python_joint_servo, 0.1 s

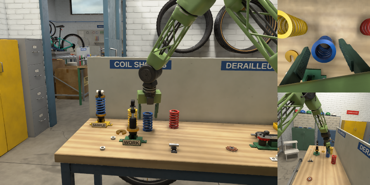R joints -4 36 108 -20 26 55, 861 20 72, 21 -14 -97, -55 -83 0, 72. Torso joints 559. Base. Camera 86 773 429, 73 -65 -21, -67 -75 0
arm.servo_j([-0.071, 0.630, 1.880, -0.346, 0.456, 0.954])
arm.gripper.move(0.072)
torso.move(0.559)
base.move(0.000, 0.000, 0.000)

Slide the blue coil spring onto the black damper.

arm.servo_j([-0.070, 0.641, 1.887, -0.360, 0.437, 0.970])
